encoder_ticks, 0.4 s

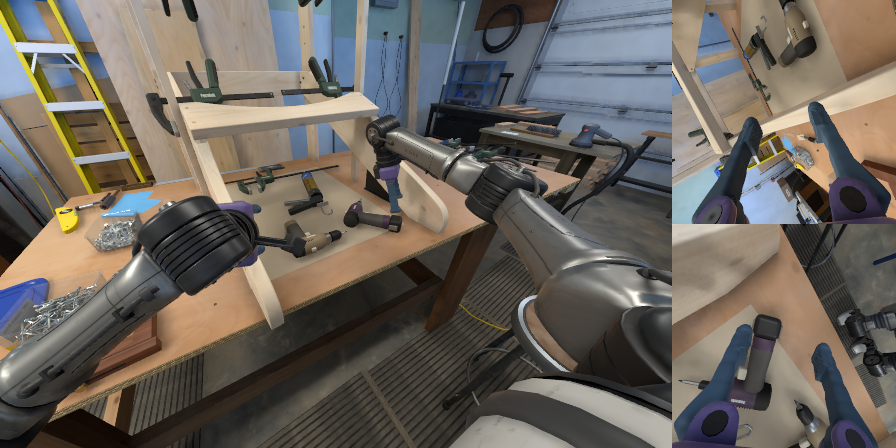R joints 84 46 -71 57 -113 115 142, 561 -499 126, -22 -22 -95, -69 72 -1, 76. L joints 64 3 -62 115 16 -101 147, 485 -71 216, 80 -29 -53, -50 18 -85, 60. Torso joints 173. Camera 117 -43 461, 72 -40 -57, -48 -88 0
3004,2574,1244,2700,761,3351,3663,76,2775,2078,1346,3358,2229,902,3716,60,173

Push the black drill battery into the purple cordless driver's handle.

3094,2656,1163,2825,915,3333,3745,76,2781,2073,1354,3355,2235,896,3712,60,167
